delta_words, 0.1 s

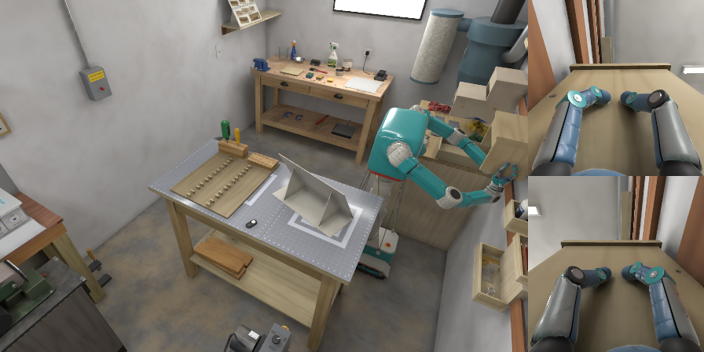R 1234 899 1193, -1 -100 1, 97 -1 25, 21, tips 0 -17 123, 18 0 122, 0 18 123, -18 0 122. L 1377 901 1437, -1 -100 0, -26 0 97, 22, tips 0 16 122, 17 0 122, 0 -19 122, -19 0 122. Base. Camera 2123, 0 63 77, 100 0 0

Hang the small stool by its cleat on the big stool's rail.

R left 2 down 3 near 1 tipaway 0 close 15t499528479i460503461m498458460r541503460 L left 1 down 3 away 1 tipaway 0 close 15t499475484i462496468m499541458r541496460
